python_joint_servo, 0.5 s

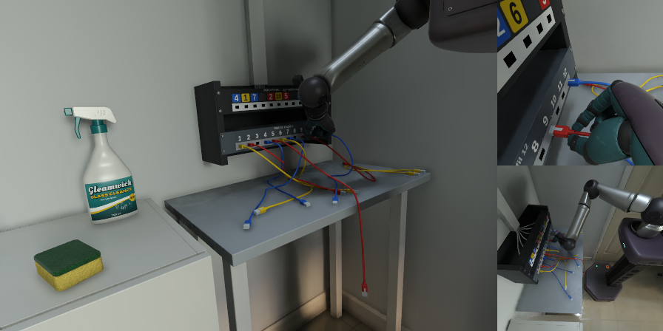R joints 38 94 55 100 33 -92 13, 593 -80 931, 70 -9 -71, -12 -99 0, 0, tips 15 38 124, 16 56 126, 7 43 74, -10 40 65, -21 39 59. Torso joints 871. Base. Camera -43 588 1031, 82 -53 -20, -56 -83 -8
arm.servo_j([0.664, 1.638, 0.952, 1.747, 0.576, -1.606, 0.231])
arm.gripper.move(0.000)
arm.move_thumb(0.015, 0.038, 0.124)
arm.move_index(0.016, 0.056, 0.126)
arm.move_middle(0.007, 0.043, 0.074)
arm.move_ring(-0.010, 0.040, 0.065)
arm.move_little(-0.021, 0.039, 0.059)
torso.move(0.871)
base.move(0.000, 0.000, 0.000)

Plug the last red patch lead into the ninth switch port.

arm.servo_j([0.646, 1.637, 0.963, 1.708, 0.588, -1.590, 0.210])
arm.move_thumb(0.017, 0.053, 0.119)
arm.move_index(0.019, 0.038, 0.119)
arm.move_middle(0.007, 0.043, 0.069)
arm.move_ring(-0.010, 0.040, 0.060)
arm.move_little(-0.020, 0.040, 0.054)
